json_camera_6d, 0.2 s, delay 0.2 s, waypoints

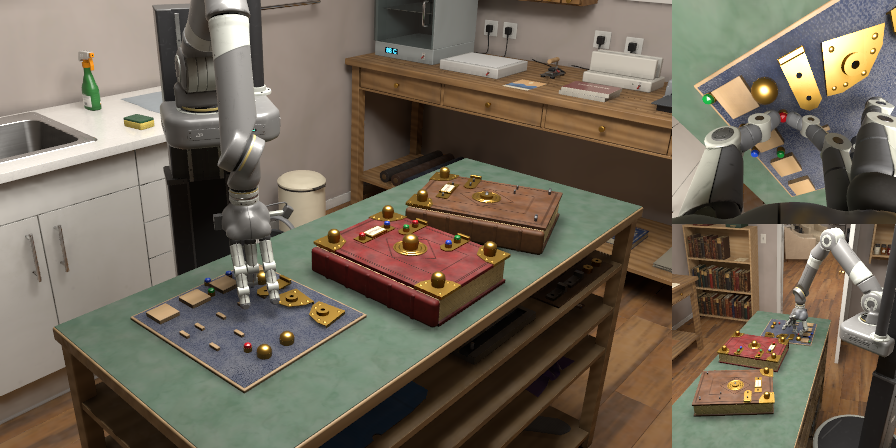R -187 112 1471, 0 91 42, 31 39 -86, 6, tips 0 -17 175, 30 111 169, 0 13 178, -30 111 168. Base. Camera 1616, 0 -91 -42
{"arm": {"position": [-0.187, 0.112, 1.471], "rotation": [0.951, -0.131, 0.281, 0.310, 0.395, -0.865], "gripper": 0.006, "thumb": [0.000, -0.017, 0.175], "index": [0.030, 0.111, 0.169], "middle": [0.000, 0.013, 0.178], "ring": [-0.030, 0.111, 0.168]}, "base": [0.000, 0.000, 0.000]}

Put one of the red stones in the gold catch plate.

{"arm": {"position": [-0.184, 0.087, 1.463], "rotation": [0.952, -0.128, 0.279, 0.307, 0.393, -0.867], "gripper": 0.000, "thumb": [0.000, -0.002, 0.169], "index": [0.030, 0.109, 0.170], "middle": [0.000, -0.011, 0.166], "ring": [-0.030, 0.103, 0.173]}, "base": [0.000, 0.000, 0.000]}
